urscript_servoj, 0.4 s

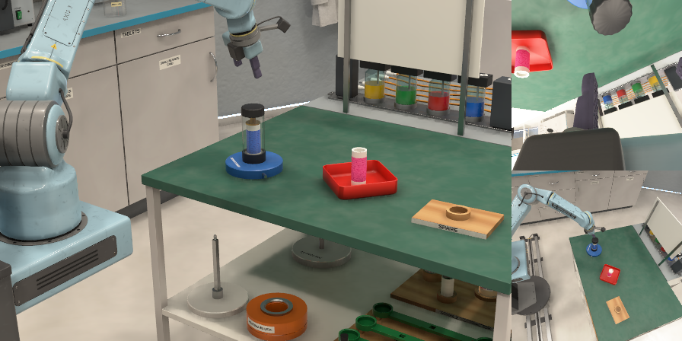R joints -33 51 -59 87 47 60 140, 698 -3 256, 38 2 -93, 31 94 14, 72. Torso joints 557. Base. Camera -799 -1170 762, 73 57 -37, 61 -79 -2
servoj([-0.5682, 0.8899, -1.0324, 1.5247, 0.8139, 1.0529, 2.4464])
rq_move(1)
set_torso([0.557])
set_base([0.000, 0.000, 0.0000])

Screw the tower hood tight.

halt
